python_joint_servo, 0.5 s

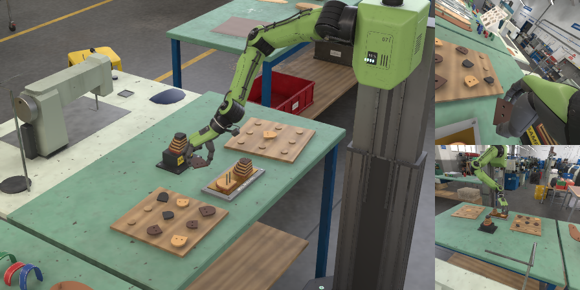R joints -39 60 98 -45 91, 295 -542 105, 2 -11 -99, 68 -73 9, 49, tips 15 13 124, 24 76 125, 6 79 125, -10 43 55. Torso joints 923. Base. Camera 1919 545 1283, -74 -46 -49, -52 85 -1
arm.servo_j([-0.688, 1.051, 1.714, -0.794, 1.596])
arm.gripper.move(0.049)
arm.move_thumb(0.015, 0.013, 0.124)
arm.move_index(0.024, 0.076, 0.125)
arm.move_middle(0.006, 0.079, 0.125)
arm.move_ring(-0.010, 0.043, 0.055)
torso.move(0.923)
base.move(0.000, 0.000, 0.000)

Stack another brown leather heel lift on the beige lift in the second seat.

arm.servo_j([-0.893, 1.117, 1.842, -0.482, 1.379])
arm.gripper.move(0.035)
arm.move_thumb(0.017, 0.046, 0.117)
arm.move_index(0.022, 0.059, 0.121)
arm.move_middle(0.005, 0.062, 0.120)
arm.move_ring(-0.010, 0.042, 0.056)
